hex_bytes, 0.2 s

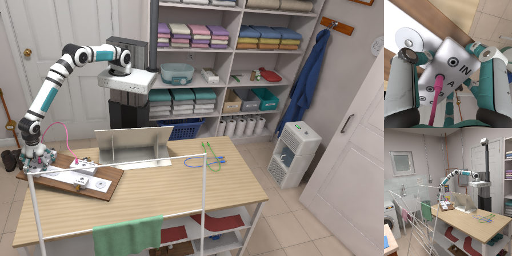R -689 1010 977, -10 99 2, -89 -10 44, 81, tips 0 -53 146, 64 -22 147, 22 31 146, -28 47 147, -73 -29 149. Base. Camera 1096, 7 57 82, 99 -12 0

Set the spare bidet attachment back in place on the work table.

8946A87E08108007699508008008007F380A80080E7F38007F27F57F47F2812801800800800
